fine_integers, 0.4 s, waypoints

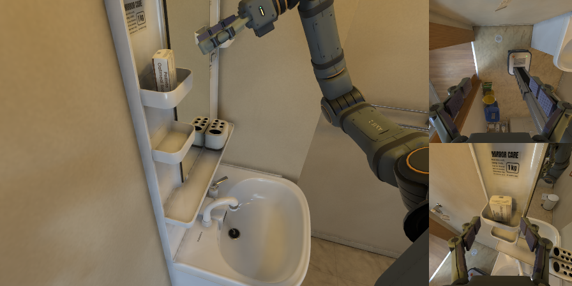R 509 -358 1599, 79 38 -49, 37 -92 -11, 78. L 402 337 1432, 0 0 -100, 0 -100 0, 106. Camera 340 134 1743, 22 -75 -62, -96 -29 1
50922,-35781,159868,-24585,-3999,-14005,7783,40201,33669,143186,31415,-10,-32,10600

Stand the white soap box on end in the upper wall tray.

done
